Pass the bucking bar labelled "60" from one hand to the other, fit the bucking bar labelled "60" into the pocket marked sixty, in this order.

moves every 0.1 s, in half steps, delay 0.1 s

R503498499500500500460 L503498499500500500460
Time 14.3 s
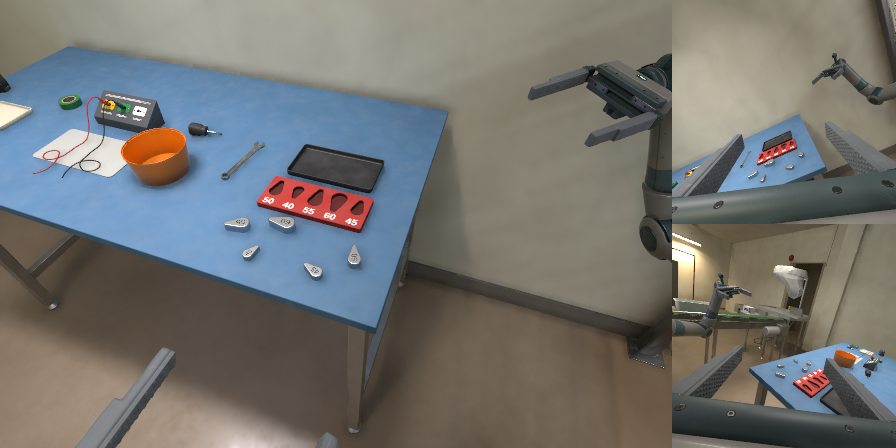C546 R591587399407507463463492593128e679656392 L479575281535507593589529464128e469651199

R497500498501500498460 L500506512500500500460
R488502497503500495463 L496518533500500500460
R474506493507502493500 L490536565500500500460
R459508491510502487500 L485550596500500500460
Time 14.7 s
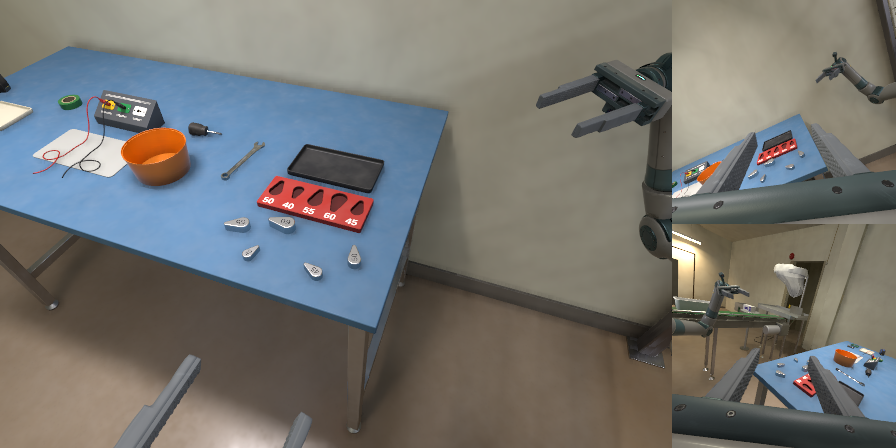C546 R590587398407509464463492592076e679656392 L479577283535507593589529464071e469652200

R448508489511502486500 L481562618497500508487
R444508488512502484500 L481566629493498519500
R445506487512502484500 L482568635487496532500
R446506488514502485500 L485566637483496542500
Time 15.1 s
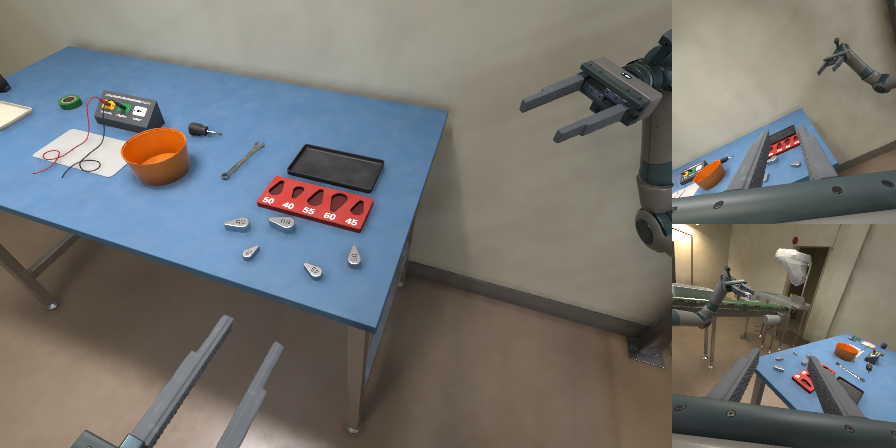C546 R581589397408518465463489592076e675651394 L476586301535511593587532463043e469654203

R449504487514502485500 L487560631483498546500e472422525
R453502489513502487500 L489554620483498546500e472434553
R454502490510502487500 L489548611481500545500e472464598
R454500490510502487500 L492546615480502547500e474476632
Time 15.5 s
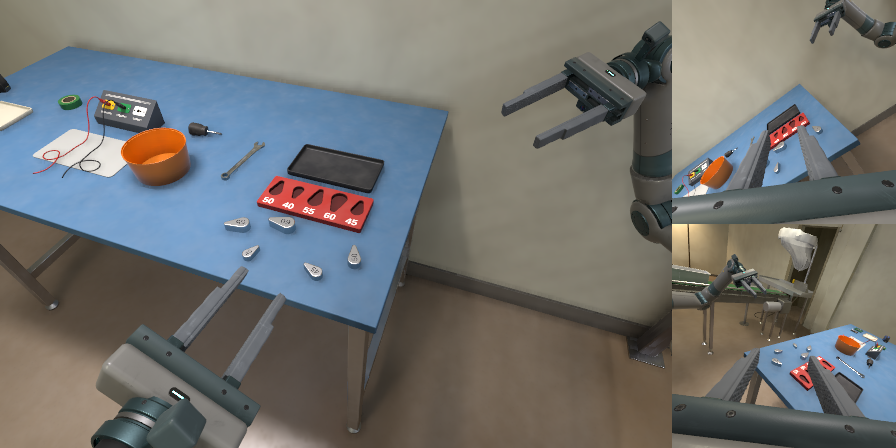C546 R573589395410527468463486592076e670645396 L473596322530527591578548460043e465644206

R451500488511502486500 L493544628477504552500e477470651
R446500488512500484500 L497544637475506555500e483456656
R446500488512500484500 L499542638471508557500
R445500487512500484500 L502538636468512558500
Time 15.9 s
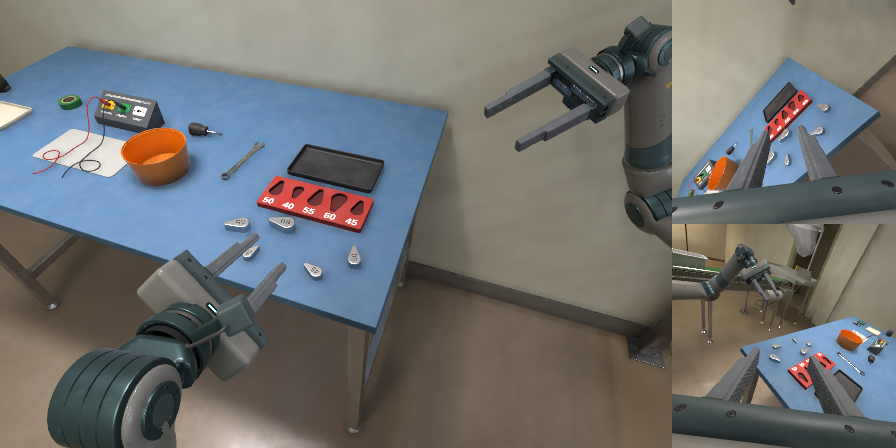C546 R566590394411535470462484591076e664639397 L472602338525542587565560453043e461640227

R445500487512502484500 L503536631468514558500
R445498487512502484500 L504534625467518557500
R445498487512502484500 L504532618465518556500
R445500487512500484500 L505532609464520553500
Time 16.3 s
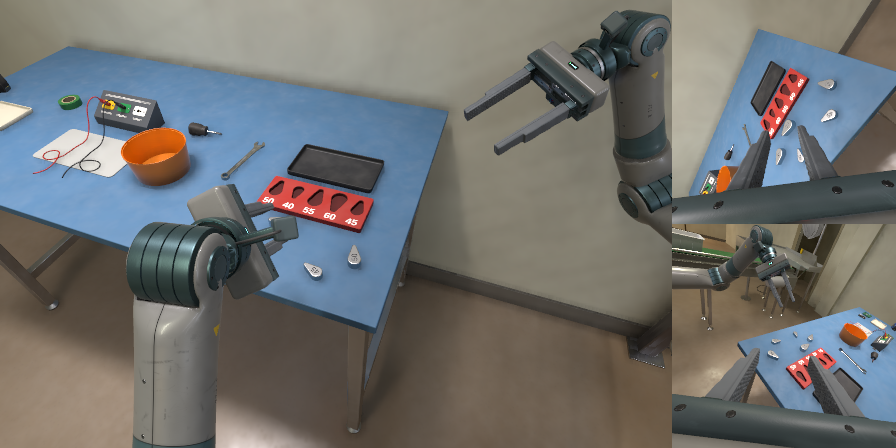C546 R556590392415546473460481590076e657632397 L472610362514565575538566436043e462631251

R445502487512500484500 L505532602463522552500
R446502488512500484500 L505534595462526549500
R446502488512500484500 L504534588460528548500
R446504488512500484500 L502536579460528546500
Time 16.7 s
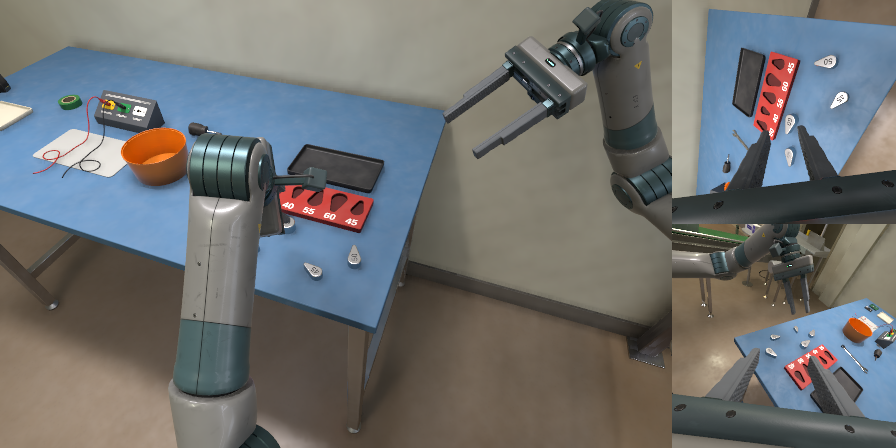C546 R547591390420555476459479589076e650624396 L472616378504580559512559420043e468620273

R444506488513500482500e438458482 L502540569459530543500
R445508489513500482500 L498544560457530542500
R445510487513500482500 L497550550455532538500
R446512488513500482500 L493554541454534535500
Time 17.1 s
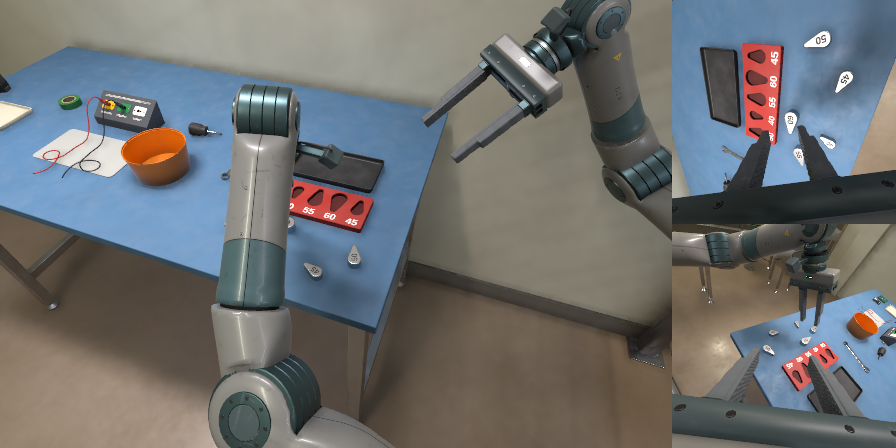C546 R539592389425562479456477587076e641616394 L472622388494590543489542410043e477610290

R451514488513500482500 L493560531454534532500
R456514491512500484500 L490558520457532527500
R463512491510500487500 L489552510462526523500
R474510493508500491500 L492540502472520515500
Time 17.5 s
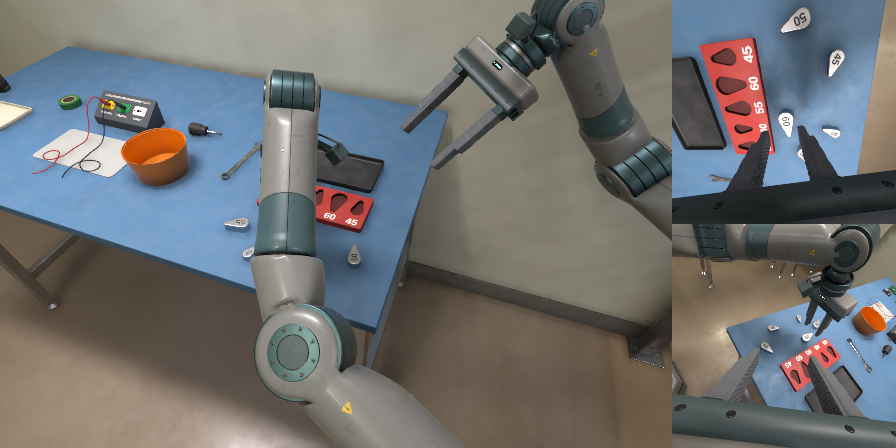C546 R530594387432571483453476585076e633610391 L470632394483597520465513407043e489604303

R483506494506500494500 L496528500481514512500
hold
R497500498501500498500 L501506498
hold
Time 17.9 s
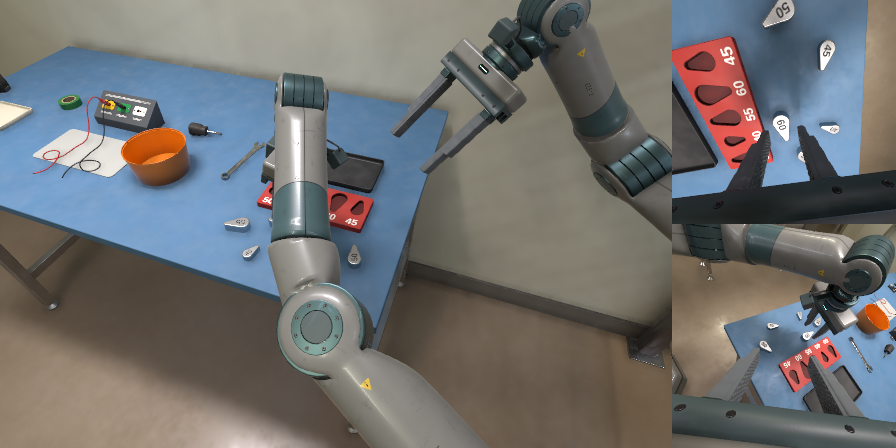C546 R527596386435574485453475584076e629607389 L469637395478597511458501409043e494603308

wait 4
R504498498
R505496496 L505496496
hold
hold
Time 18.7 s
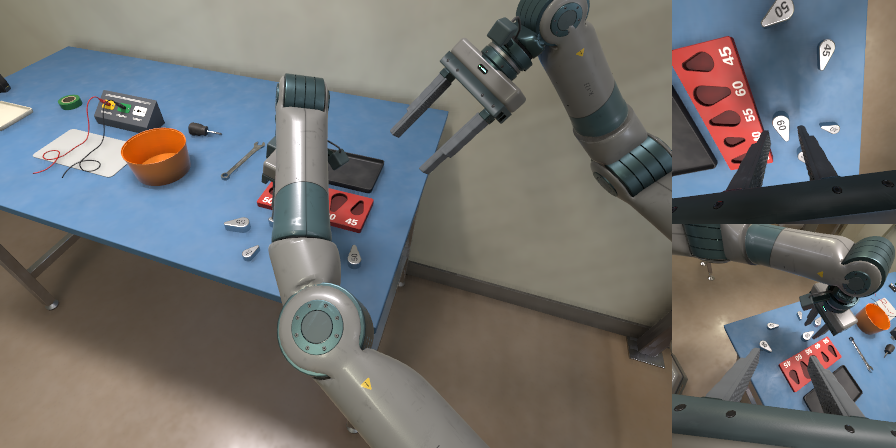C546 R527596386435574485452475584076e629607389 L469637395478597511458500409043e494603309

hold
hold
L498522503
L492546509
L488564511498500499500
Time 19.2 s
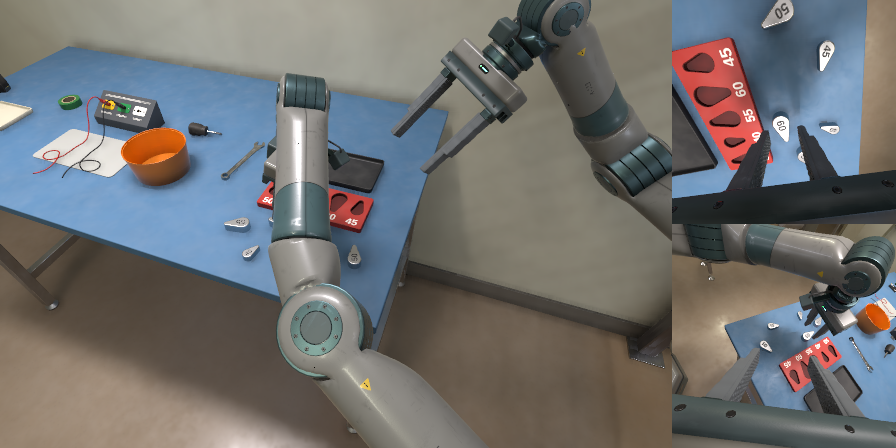C546 R527595386435574485452475584076e629607389 L470637394478597511458500409043e494603308

L489566510
L493552507
L496536502
L497520501
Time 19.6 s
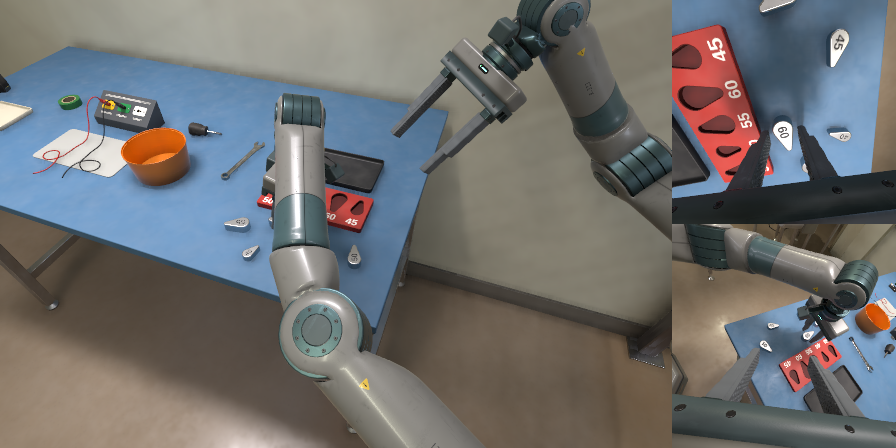C546 R527596386435574485452475584076e629607389 L468647396479597510458500409043e494608309

hold
hold
hold
hold
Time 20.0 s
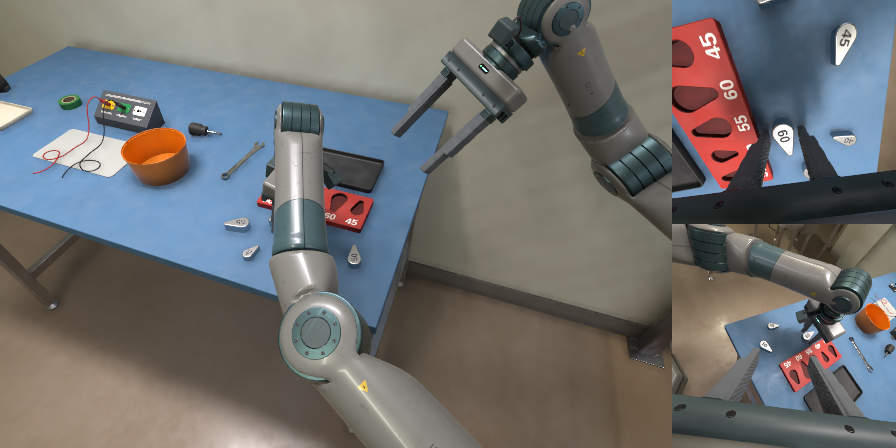C546 R527595386435574485452475584076e629607389 L467650397479597510458500409043e494609309

L502498497499498502460
L502498497499498502460
L502498497500500500468
hold
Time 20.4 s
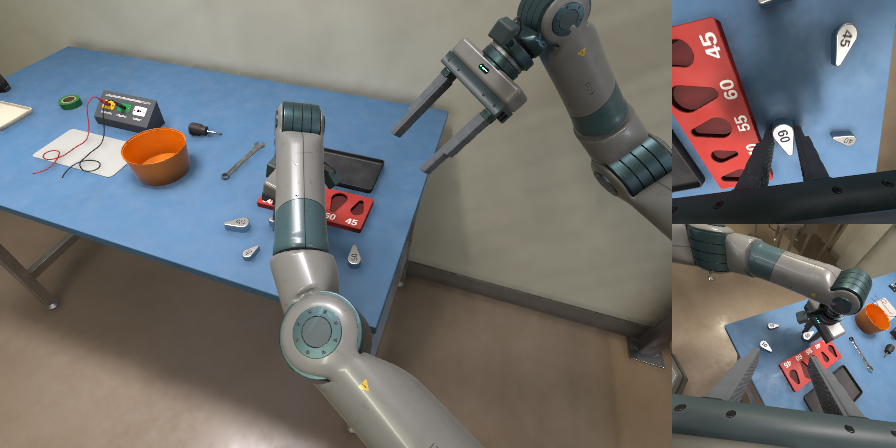C546 R527595386435574485452475584076e629607389 L467650397478597509459499409032e494609310

R498500499501500498500 L504488498501498498500
R496502500 L508468495503494499500
R493504500504500498500 L516452493507480493500
R490506496505500496500 L524442492512460484500
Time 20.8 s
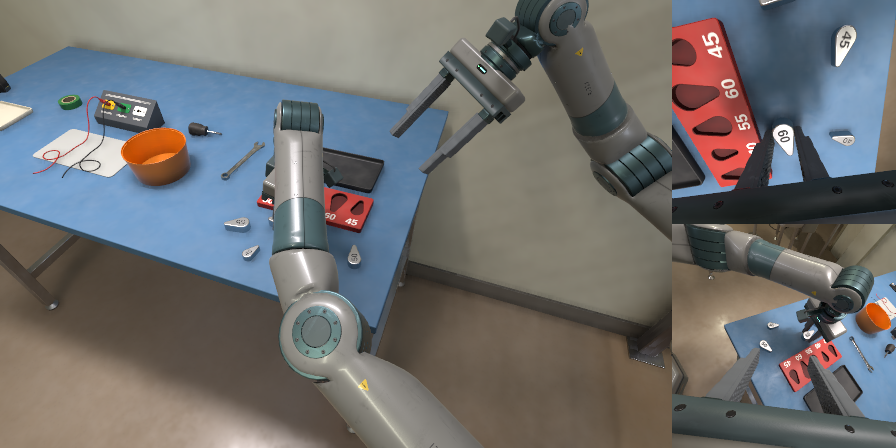C546 R526596387435575485452475584076e629606389 L467648397479597510460500408032e494609309

R489506495505500496500 L532442490515442476500
R486508496504500493500 L539448487515432472500
R488510497504500493500 L545452485515428469500
R489510498504500493500 L551456482513426468500
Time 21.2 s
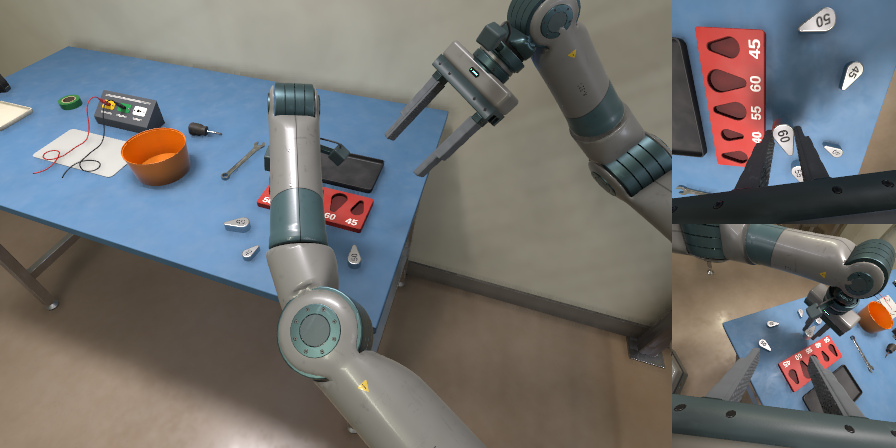C546 R524597386437577487451475584076e627605388 L472640395487598512489511401032e494605309

R489510495504498493500 L555458480511426467500e483482478
R489510495 L560462479510426466500e478474472
R489510495503500495500 L563464478508426465500e473466467
R490510496503500495500 L566468477504424463500e477478469
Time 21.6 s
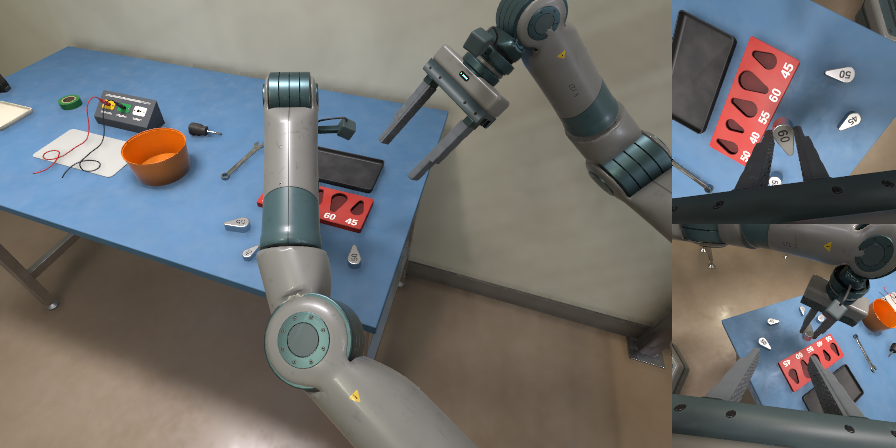C546 R522599386440579488450475583076e624604386 L479635393497599515525516404032e491603306

R489510498506500494500 L568468479502424463500e480480471
R489510498506500494500 L569470480500426462500e481486474
R489512498504500493500 L568472481497426463500e483494478
R490512496504500493500 L568472481496426462500e484502481
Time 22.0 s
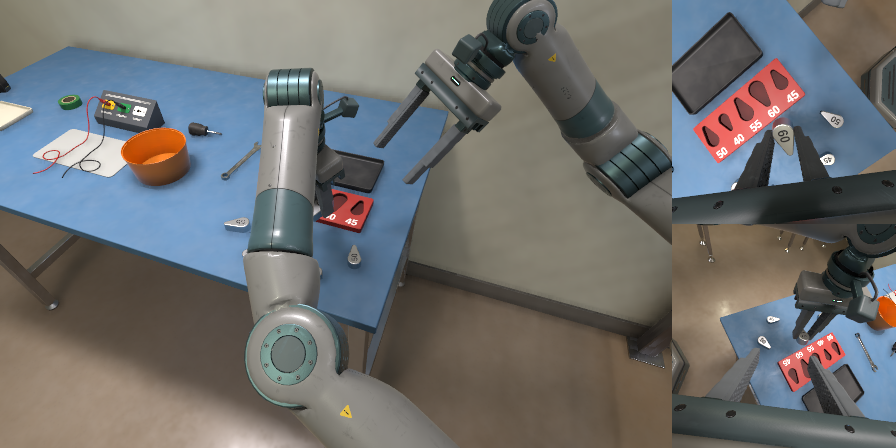C546 R520601386443581490449474582076e622603385 L490630390510598519567507426032e487600300

R492512497504498493500 L567474483492428460500
R492512497 L564476484489428460500
R492514497503500495500 L562476487488428459500
R492514497503500495500 L560476488485430460500
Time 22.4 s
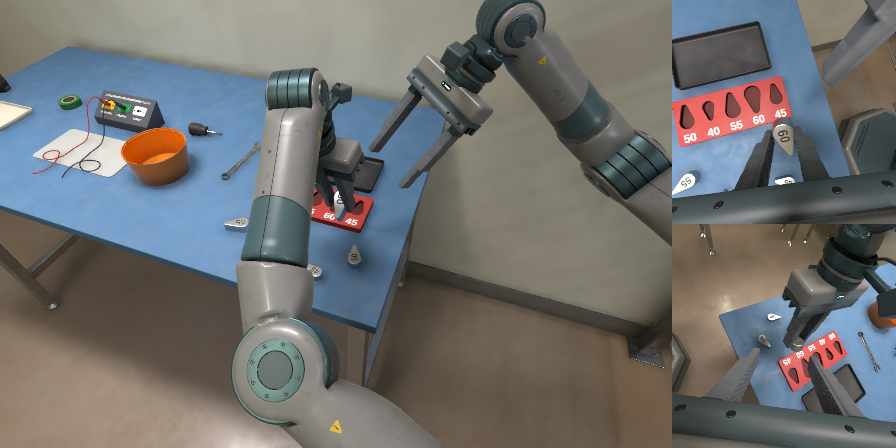C546 R518603386446583491448475581076e620602383 L500627388523595522590489457032e484600297

R492516497504500493500 L555476492483430459500
R492514497504498493500 L551476494482432458500
R494514499 L545478500480436460500
R497512498503500495500 L537480502482444465500
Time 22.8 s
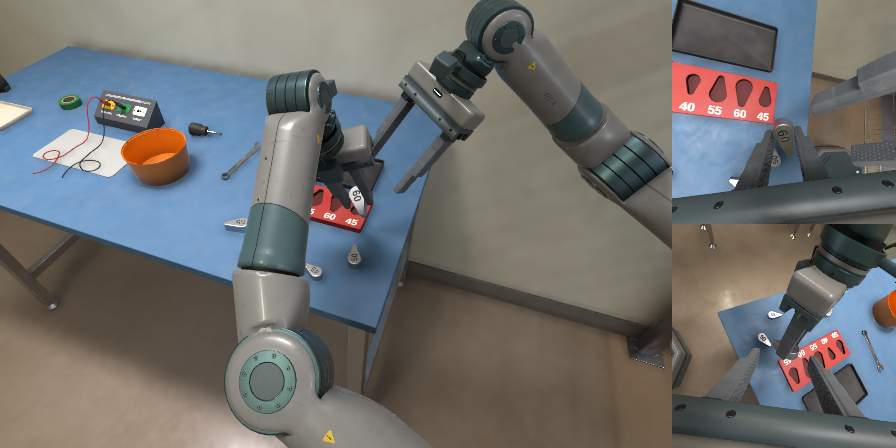C546 R517606385449585492446475581076e618601382 L508623387534591525594466494032e482602295

R498510499 L527484503484458473500
L518486502490470482500
R501502498 L511490502493482489500
hold
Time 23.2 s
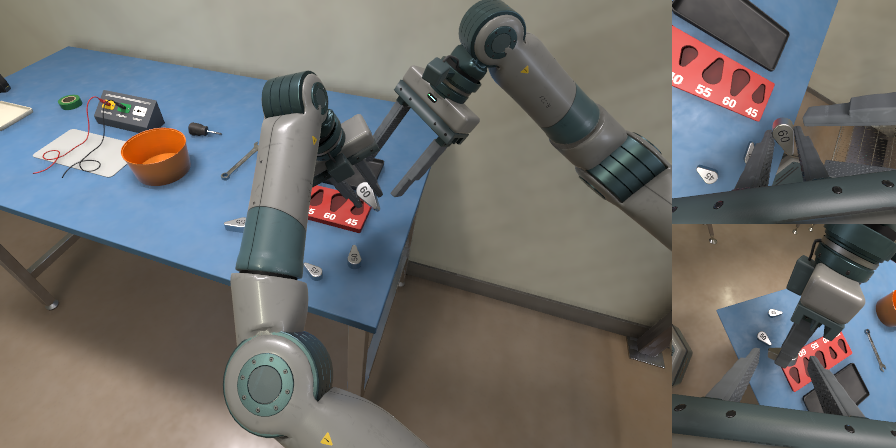C546 R516608385450587493446475580076e616601381 L512621387541587526587453519032e482603295

hold
hold
hold
R492518497500498500500
R482538496
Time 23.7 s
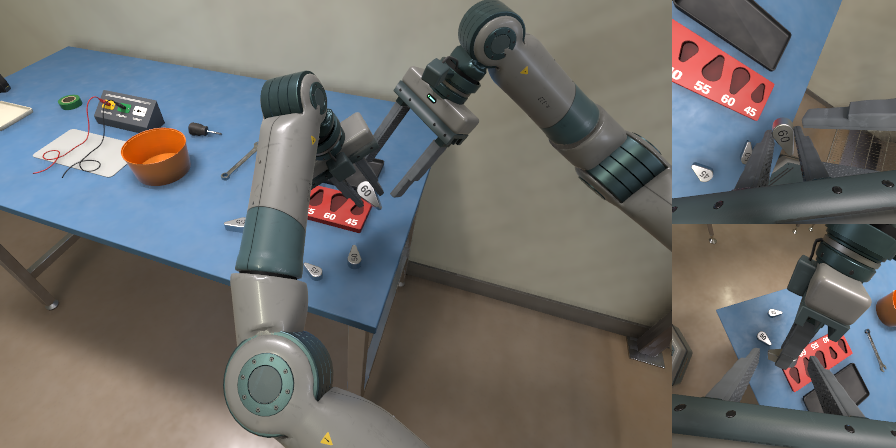C546 R516608385450587494446475580076e616601381 L512621387542587526585452521032e482603295

R473554495
R472556496500498500500
R479544496
R485530498
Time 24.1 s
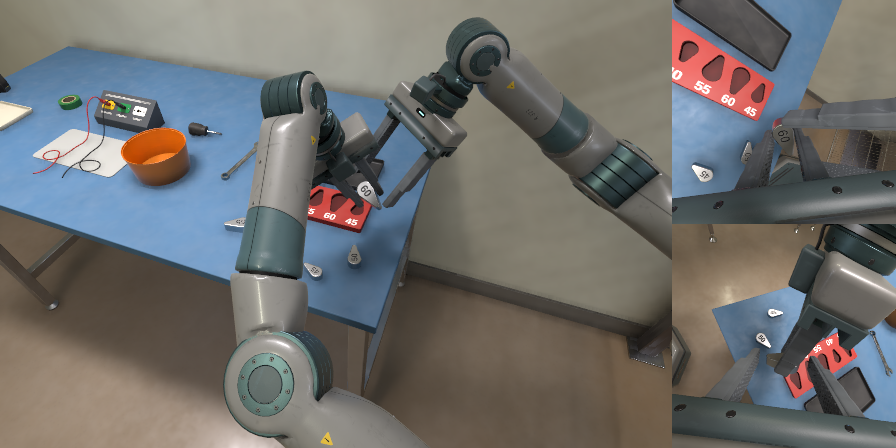C546 R512615385451587493445475580076e614605381 L512621387542587526585452521032e482603295

R494516499
hold
hold
hold
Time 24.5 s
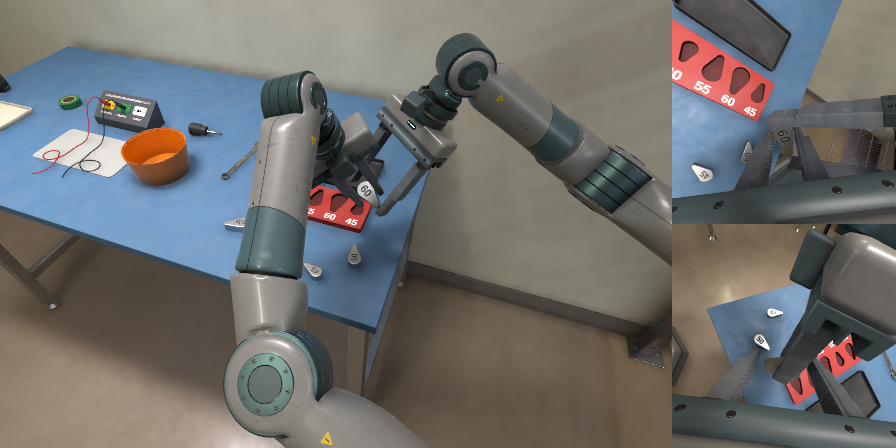C546 R510619385451587493445475580076e613607381 L512621387542587526585452521032e482603295

hold
R504498498500500500460
R504498498500500500460
R504498498500500500460
R503498499500500500490
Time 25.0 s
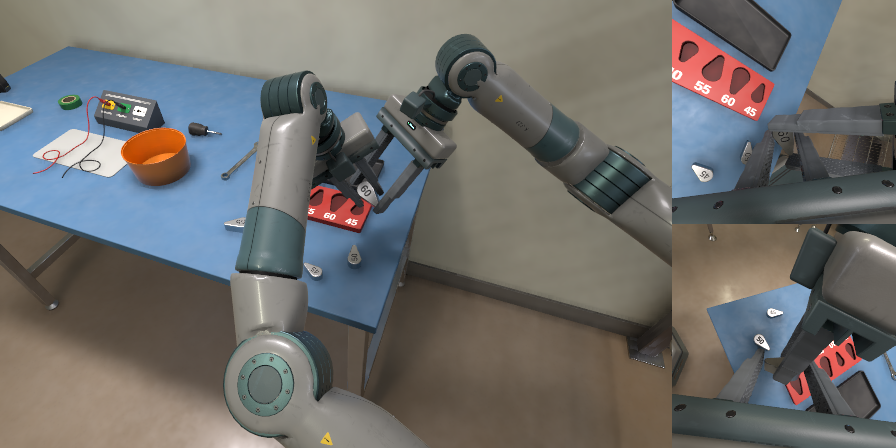C546 R510619385451587493445475580059e613607381 L512621387542587526585452521032e482603295

R503498499500500500490
R503498499500500500490
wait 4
L504498498502500501511
hold
hold
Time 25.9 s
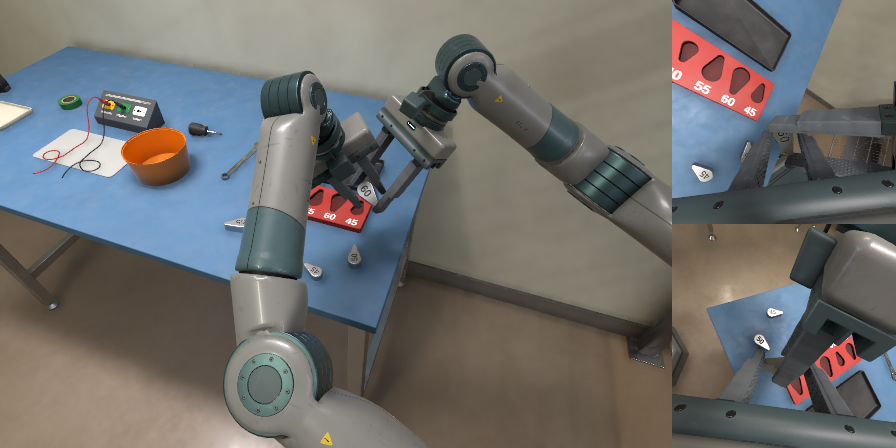C546 R510619385451587493445475580059e613607381 L512621387542587526585452521043e482603295

hold
L496486495
L486464489
R500498504501506503500 L472436480
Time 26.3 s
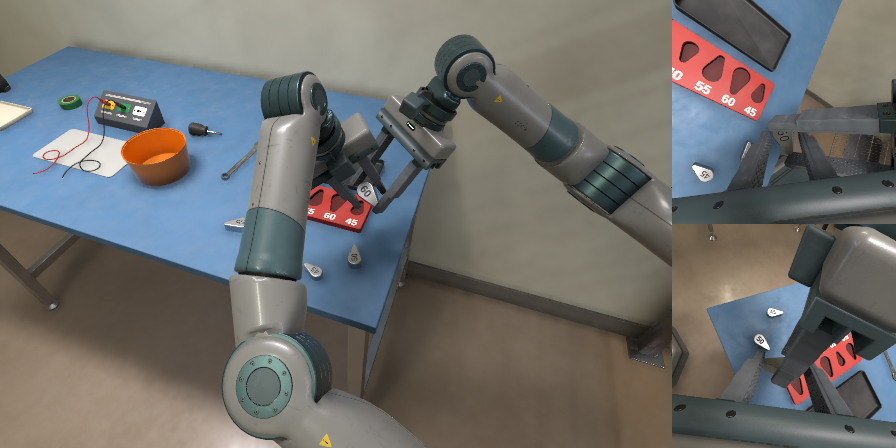C546 R510619385451587493445476580059e613608381 L512621387542587527585452521043e482603294

R494502513499514509500 L461408471
R486508529496528514500 L455404455
R478516547492540521500e515548514 L455416436e490444463
R472522560489548526500e518560516 L460444416e468464438
